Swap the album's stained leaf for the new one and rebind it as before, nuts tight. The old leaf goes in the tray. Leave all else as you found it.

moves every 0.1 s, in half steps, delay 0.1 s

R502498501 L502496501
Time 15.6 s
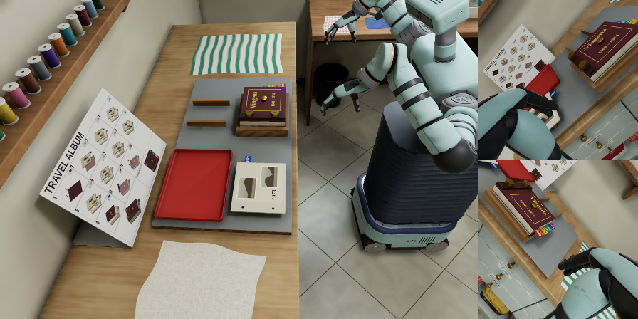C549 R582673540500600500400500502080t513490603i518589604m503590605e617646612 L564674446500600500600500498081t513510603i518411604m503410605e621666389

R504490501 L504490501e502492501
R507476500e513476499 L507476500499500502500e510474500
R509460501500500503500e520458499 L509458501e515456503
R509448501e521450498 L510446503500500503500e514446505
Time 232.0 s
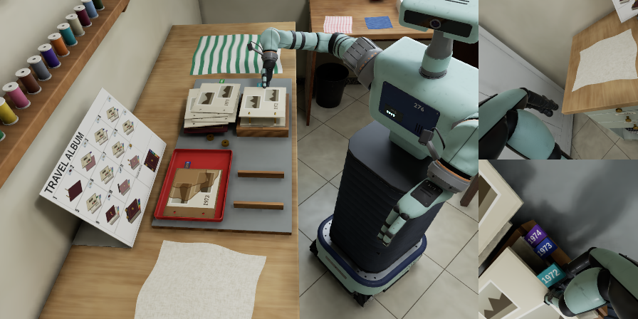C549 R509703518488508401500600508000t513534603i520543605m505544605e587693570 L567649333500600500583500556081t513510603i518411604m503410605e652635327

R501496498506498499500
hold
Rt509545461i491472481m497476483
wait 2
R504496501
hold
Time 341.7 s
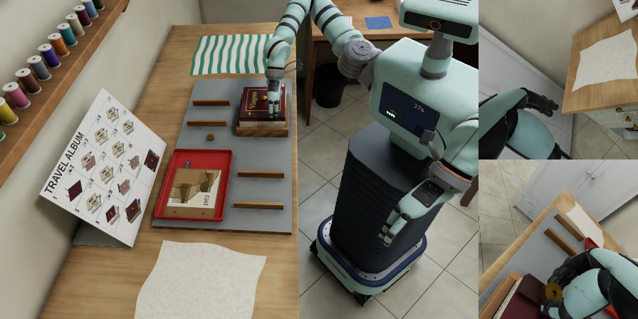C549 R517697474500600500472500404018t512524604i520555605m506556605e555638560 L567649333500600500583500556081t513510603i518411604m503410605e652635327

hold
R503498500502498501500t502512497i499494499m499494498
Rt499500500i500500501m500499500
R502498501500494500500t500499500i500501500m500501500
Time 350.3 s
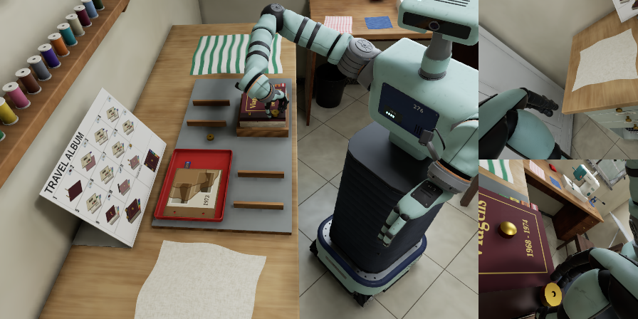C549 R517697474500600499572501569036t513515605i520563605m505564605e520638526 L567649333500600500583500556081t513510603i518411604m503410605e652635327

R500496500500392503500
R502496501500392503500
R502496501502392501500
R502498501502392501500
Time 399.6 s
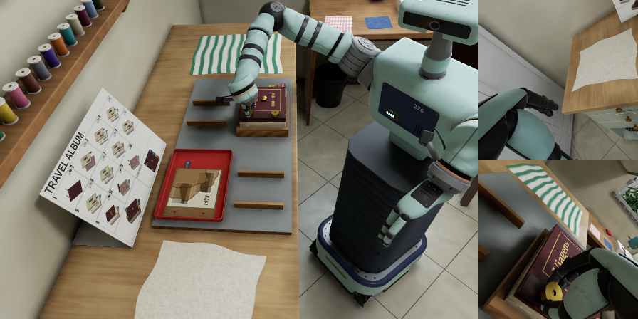C549 R494697476500600500535500594018t512524604i521555605m505555605e518632516 L567649333500600500583500556081t513510603i518411604m503410605e652635327

R502498501500614500500
R503498500500614500500
R503498502500612500500
R503498502500612500500
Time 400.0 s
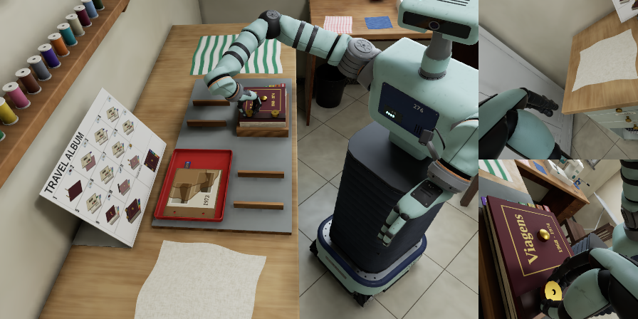C549 R494697476500600500598500522018t513524604i521555605m505554605e517643523 L567649333500600500583500556081t513510603i518411604m503410605e652635327

R503498502500614500500
R504498501499616502500
R504498501499614502500
R504498501499614502500
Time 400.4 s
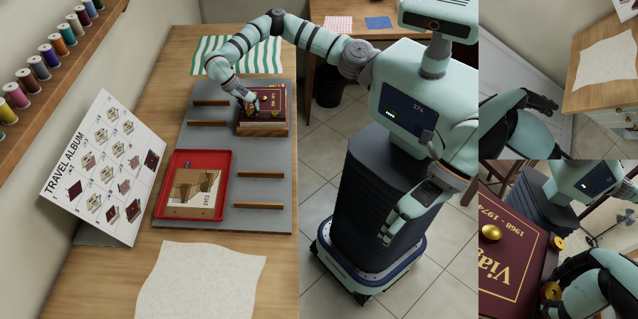C549 R494697476500600501585501447018t513524604i521555605m505554604e522646534 L567649333500600500583500556081t513510603i518411604m503410605e652635327

R504498501499614502500
R504498501499616502500
R503498500499614502500
R504498498497606500500
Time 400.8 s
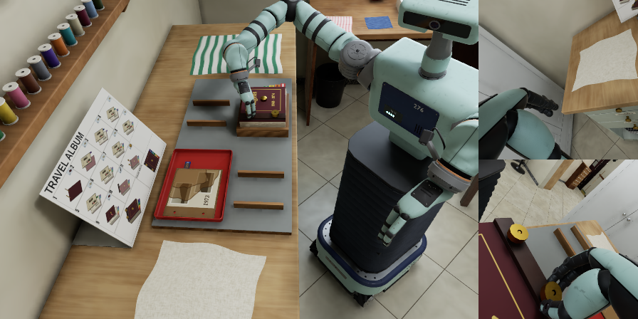C549 R494697476501600501502501400018t513524604i521555605m505554604e540640551 L567649333500600500583500556081t513510603i518411604m503410605e652635327

R504496498496564502500
R504496498498520503500
hold
hold
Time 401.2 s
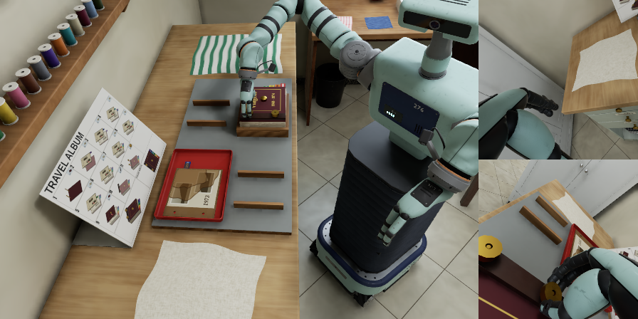C549 R494697476500600500472500404018t513524604i521555605m505554604e544638554 L567649333500600500583500556081t513510603i518411604m503410605e652635327

Rt502516495i498492498m500492497
R504498498502496501500t501506499i499497499m500497499
R504498498502494501500t500499500i500501500m500501500
R504498498500490500500t500499500m500501500
R503498500500478500500t500499500i500502500m500502500
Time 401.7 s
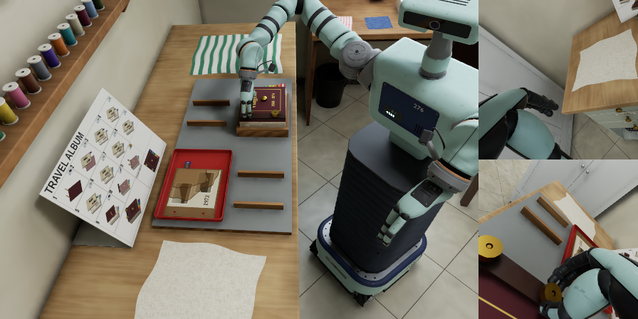C549 R494697476500600500475500403021t513521604i520556605m505555605e544638553 L567649333500600500583500556081t513510603i518411604m503410605e652635327

R503498500500462500500t500499500i500503500m500503500
R503498500500434500500t500495500i500506500m500506500
R502498501502408501500t500494500m500507500
R502498501500398500500t500496500i500504500m500505500e438528453
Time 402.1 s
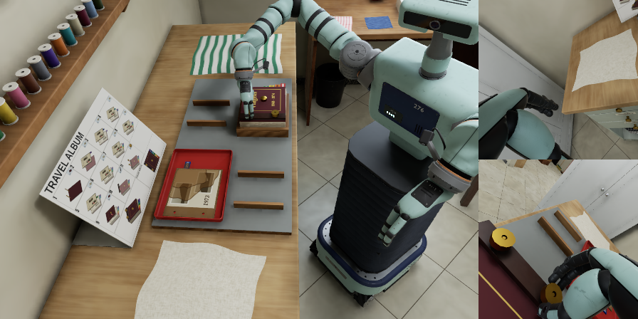C549 R494697476500600500505500400026t513519604i520559605m505558605e539640551 L567649333500600500583500556081t513510603i518411604m503410605e652635327

R502498501500394500500
R503496500502394501500
R503496500502394501500e442514430
R503496500503394500500
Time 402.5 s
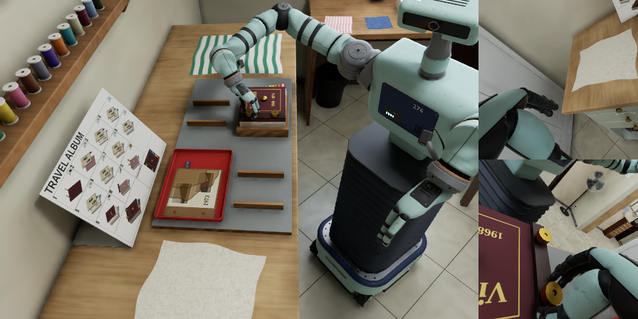C549 R494697476500600499582500442035t513515604i520563605m505563605e524646536 L567649333500600500583500556081t513510603i518411604m503410605e652635327

R503496500503396500500
R503498500502394501500
R503496500502394501500e477472435
R503496500503396502500
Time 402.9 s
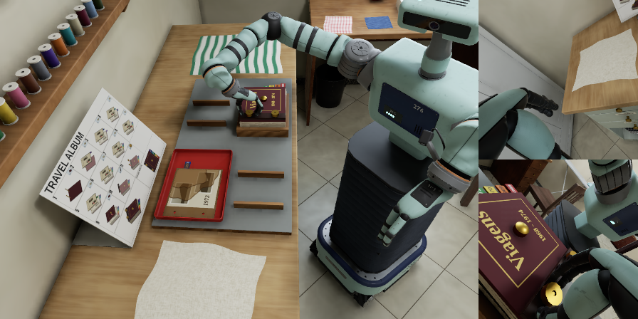C549 R494697476500600498598500520035t513515604i520563605m505563605e517643523 L567649333500600500583500556081t513510603i518411604m503410605e652635327

R502496501503394502500
R503496502502394501500
R503496502502394501500
R500496503500394503500
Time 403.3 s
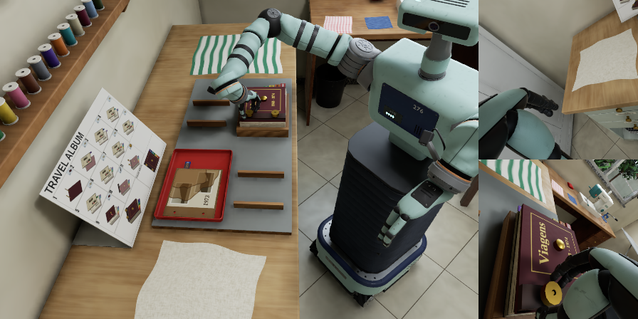C549 R494697476501600499562500578035t513515604i520563605m505563605e517637517 L567649333500600500583500556081t513510603i518411604m503410605e652635327

R502496501500396503500
R502496501502396501500
R502498501500396500500
R502498501500396500500
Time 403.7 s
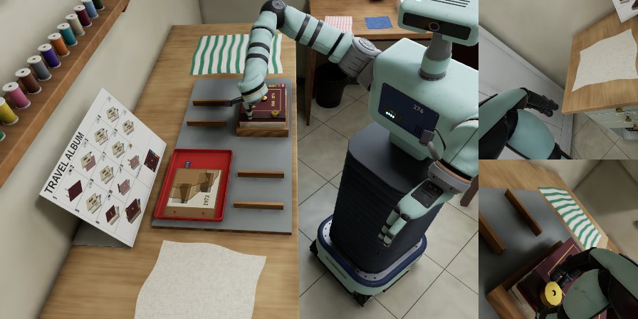C549 R494697476500600500485500599035t513515604i520563605m505563605e520631519 L567649333500600500583500556081t513510603i518411604m503410605e652635327

R500496503500396500500
R502496504500398500500
R503498502499404502500
R503498502497442500500
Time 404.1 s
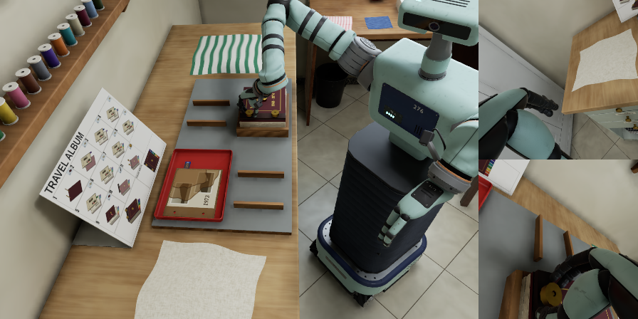C549 R494697476500600501418500557035t513515604i520563605m505563605e527632533 L567649333500600500583500556081t513510603i518411604m503410605e652635327

R502498501498482499500
hold
hold
R502496501t500503500i500498500m500498500
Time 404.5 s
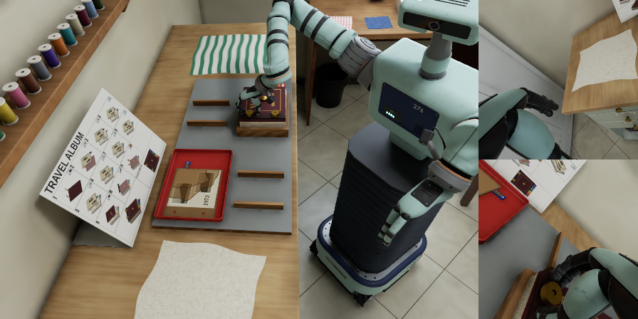C549 R494697476500600500406500533035t513515604i520563605m505563605e531634540 L567649333500600500583500556081t513510603i518411604m503410605e652635327

Rt500505500i500496500m500496500
Rt500505500m500496500
Rt500504500i500496500m500496500
Rt500504500i500496500m500496500
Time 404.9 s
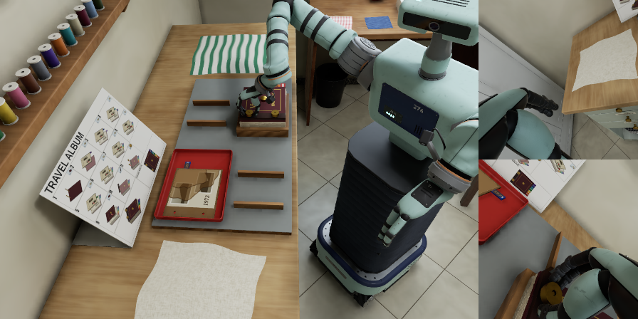C549 R494697476500600500406500534028t513519604i520560605m505560605e531634540 L567649333500600500583500556081t513510603i518411604m503410605e652635327

Rt500504500i500496500m500496500
Rt500499500i500496500m500496500
Ri499500500m500496500
Rt501509498i499497499m500497499
Rt502518495i499493498m500494497
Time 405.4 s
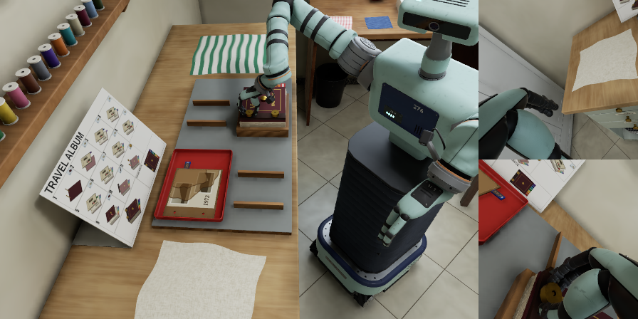C549 R494697476500600500406500534022t512520604i520556605m505555605e531634540 L567649333500600500583500556081t513510603i518411604m503410605e652635327

R503496500500504500500t503525491i499489496m500490495
R502496501500522500500t503523492i498489497
R502496501499548502500i498489497m499489496
R500496500500576500500
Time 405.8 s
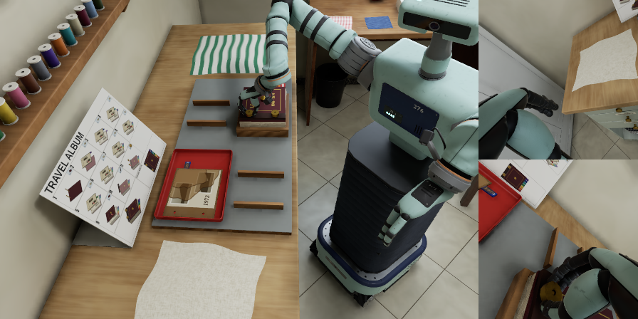C549 R494697476500600500414500551018t512524604i520555605m505554604e528633536 L567649333500600500583500556081t513510603i518411604m503410605e652635327

R500498500500598500500
R502498501500606500500t503523492m500491496e466486424
R502496501500608500500
R502498501501608498500
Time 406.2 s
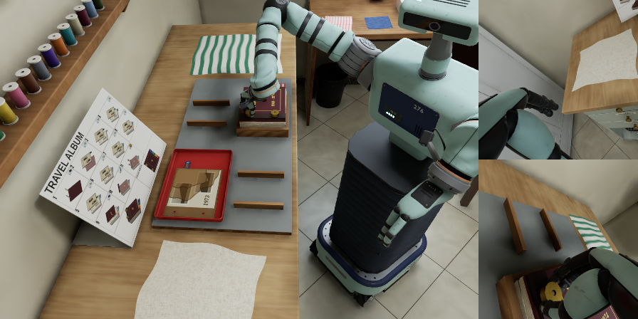C549 R494697476500600499476501597018t512524604i520555605m505554605e521630521 L567649333500600500583500556081t513510603i518411604m503410605e652635327

R502498501501608498500
R503498502500608500500
R502498504500608500500
R502498504500608500500
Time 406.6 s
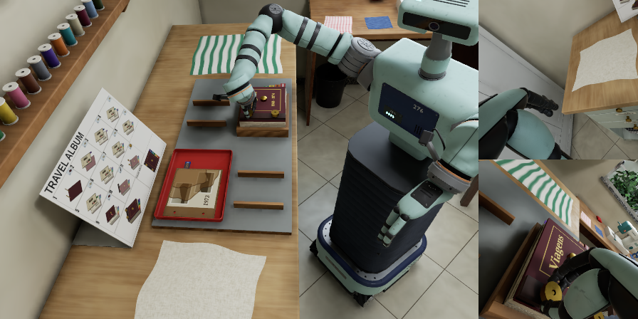C549 R494697476500600500556500583018t512524604i520555605m505554605e517635517 L567649333500600500583500556081t513510603i518411604m503410605e652635327

R503498502500608500500
R503498502500606500500
R502498504500606500500
R503498502499608502500
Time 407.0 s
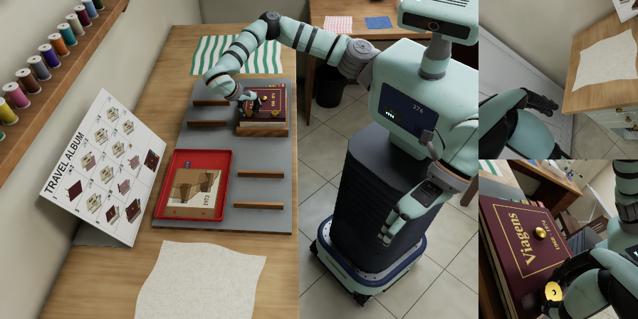C549 R494697476500600500599500514018t511524604i520555605m505554605e517644525 L567649333500600500583500556081t513510603i518411604m503410605e652635327

R503498502499608502500
R503498502497608500500
R503498502497608500500
R503498502499610502500t507522492i498489496m500489496
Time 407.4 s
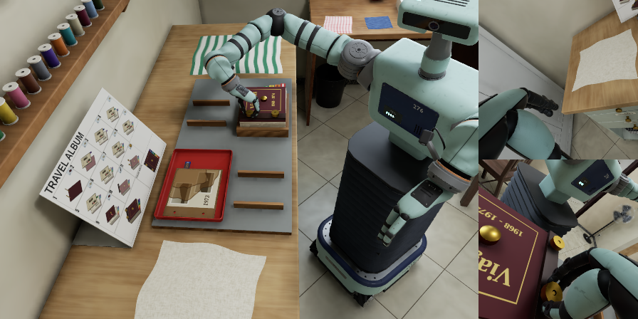C549 R494697476500600501583500444018t510524604i520555605m505555605e523647535 L567649333500600500583500556081t513510603i518411604m503410605e652635327

R503498500499610502500
R503498500499610502500
R502498501499606502500
R504498501496588502500
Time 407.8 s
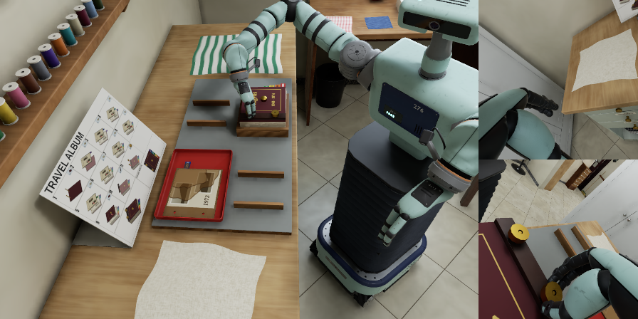C549 R494697476501600501514501401018t510524604i520554605m506555605e536642549 L567649333500600500583500556081t513510603i518411604m503410605e652635327

R503496500498566503500
R503496500499538502500
Rt508523491
hold
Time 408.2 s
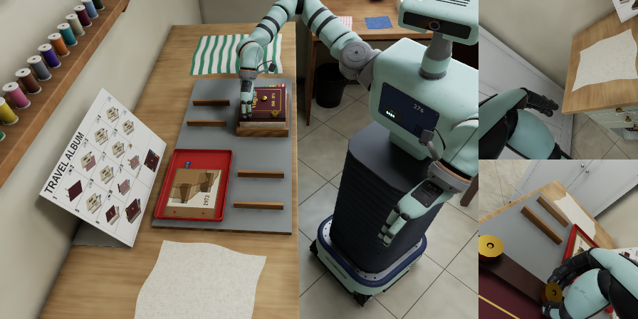C549 R494697476501600500473500404018t510524604i520554605m506555605e544638554 L567649333500600500583500556081t513510603i518411604m503410605e652635327

R503496500499500502500
Rt509523491m499489495
hold
Rt507517495i498492498m499491497
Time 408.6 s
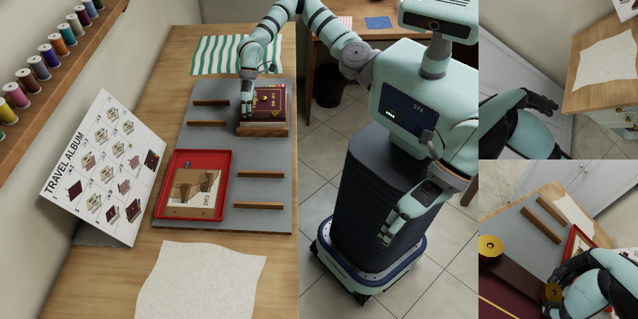C549 R494697476500600499473499404018t510524604i520554605m506555605e545637554 L567649333500600500583500556081t513510603i518411604m503410605e652635327

Rt502506499i499497499m500497499
R503498500502498501500t499500500i500501500m500501500
R503498500502496501500t500499500i500501500m501501500
R502498501500492500500t500499500i500502500m500502500
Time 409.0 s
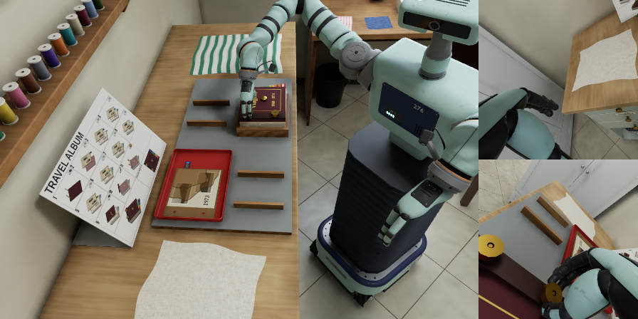C549 R494697476500600500475500403021t509522604i520556605m506556605e544637554 L567649333500600500583500556081t513510603i518411604m503410605e652635327

R502498501498480499500t501498500i500502500m500503500
R502496501500464500500t501494500i500506500m500506500
R501496498502438501500t502494500i500507500m500506500
R501496498500414500500i500504500
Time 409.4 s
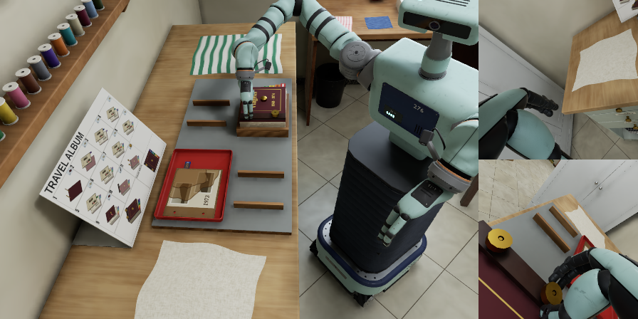C549 R494697476500600500496500400029t510518604i520560605m506560605e542639553 L567649333500600500583500556081t513510603i518411604m503410605e652635327

R500498497500404500500t502498500i500502500e436530455
R500498497500408500500
R502494497500444500500
hold
